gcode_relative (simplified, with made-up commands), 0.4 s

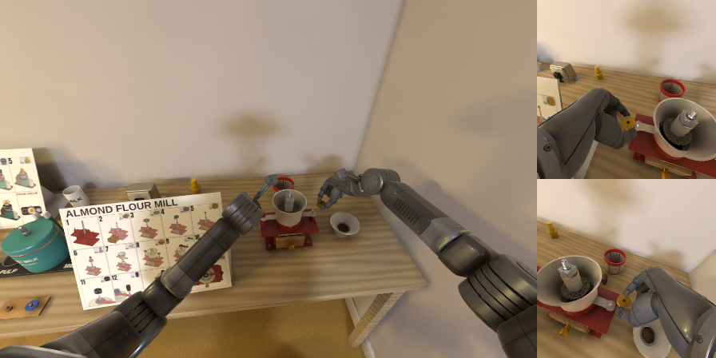R 641 -27 157, -14 40 -91, 94 35 0, 12, tips 16 28 124, 16 65 126, 6 45 63, -10 43 56, -22 42 51. L 542 169 172, 43 -32 -84, -59 -80 0, 13, tips 15 -27 124, 16 -64 126, 7 -45 63, -10 -43 56, -22 -42 51. Base. Camera 82 21 693, 75 19 -63, 24 -97 0

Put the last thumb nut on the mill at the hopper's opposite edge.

T1 G91 G1 X-0.5 Y0.6 Z0.4 A0.0 B0.0 C0.0 S0.0
T2 G91 G1 X1.6 Y-0.2 Z-9.3 A0.2 B-0.3 C-1.8 S0.0
